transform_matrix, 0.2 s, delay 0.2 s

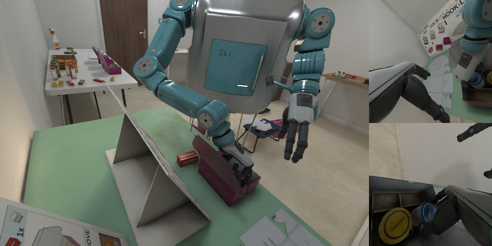R 422 58 60, 12 -2 -99, 10 100 -1, 31, tips 15 15 124, 16 78 125, 7 45 62. L 401 165 212, 9 5 -99, -99 11 -8, 96, tips 15 12 123, 21 -106 124, 4 -106 125. Base. Camera 823 -45 465, -85 -15 -51, -23 97 10
right matrix: -0.988 0.095 0.122 0.422 0.093 0.995 -0.025 0.058 -0.124 -0.013 -0.992 0.060; gripper: 0.031; thumb: 0.015 0.015 0.124; index: 0.016 0.078 0.125; middle: 0.007 0.045 0.062
left matrix: -0.103 -0.991 0.088 0.401 -0.993 0.107 0.050 0.165 -0.059 -0.082 -0.995 0.212; gripper: 0.096; thumb: 0.015 0.012 0.123; index: 0.021 -0.106 0.124; middle: 0.004 -0.106 0.125
base: 0.000 0.000 0.000

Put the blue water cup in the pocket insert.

right matrix: -0.988 0.095 0.124 0.422 0.093 0.995 -0.024 0.059 -0.126 -0.012 -0.992 0.056; gripper: 0.033; thumb: 0.015 0.014 0.124; index: 0.016 0.080 0.125
left matrix: -0.103 -0.991 0.088 0.401 -0.993 0.108 0.050 0.165 -0.059 -0.082 -0.995 0.213
